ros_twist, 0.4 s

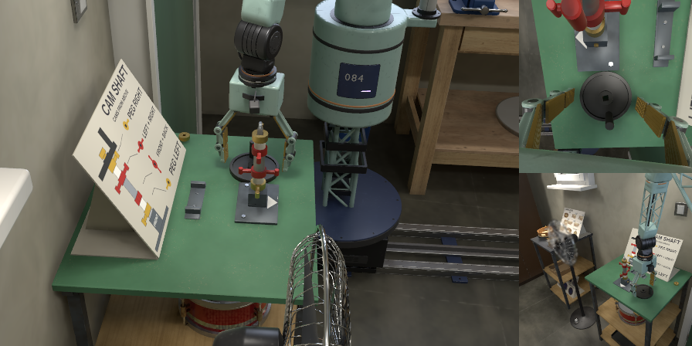R 594 -307 29, 0 0 -100, -18 -98 0, 148. Camera 1955 -280 979, -81 -1 -59, -3 100 3

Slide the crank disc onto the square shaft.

twist: {linear: {x: 0.000, y: 0.000, z: -0.026}, angular: {x: 0.00, y: 0.00, z: 0.00}}
gripper: {position: 0.148}
